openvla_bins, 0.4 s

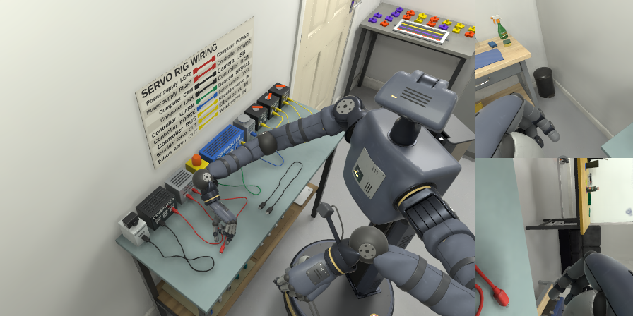R -53 285 1227, -19 98 10, 96 21 -20, 11, tips 15 28 125, 15 65 126, 6 44 74, -10 40 66, -22 39 60. L 109 276 824, -33 36 88, 76 -45 47, 9, tips 16 -30 124, 15 -64 125, 6 -43 74, -10 -40 66, -22 -39 59. Base. Camera 1172, 0 -68 -73

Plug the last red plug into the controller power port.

127 139 143 128 129 129 29 128 128 128 128 128 128 128 128 128 128 128 128 128 128 128 128 128 128 128 128 128 24 128 128 128 128 128 128 128 128 128 128 128 128 128 128 128 128 128 128
